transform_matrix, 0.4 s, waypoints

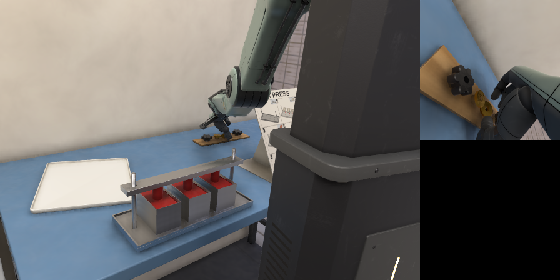R 784 -235 22, 13 -55 -83, 99 1 15, 24, tips 22 27 128, 22 86 130, 8 53 90, -13 48 80. Base. Camera -375 342 448, 86 -38 -33, -38 -92 6
matrix: 0.079 0.988 0.130 0.784 0.836 0.005 -0.549 -0.235 -0.543 0.152 -0.826 0.022; gripper: 0.024; thumb: 0.022 0.027 0.128; index: 0.022 0.086 0.130; middle: 0.008 0.053 0.090; ring: -0.013 0.048 0.080
base: 0.000 0.000 0.000

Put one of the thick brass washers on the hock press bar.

matrix: 0.079 0.988 0.130 0.783 0.836 0.005 -0.548 -0.234 -0.543 0.151 -0.826 0.055; index: 0.022 0.085 0.130
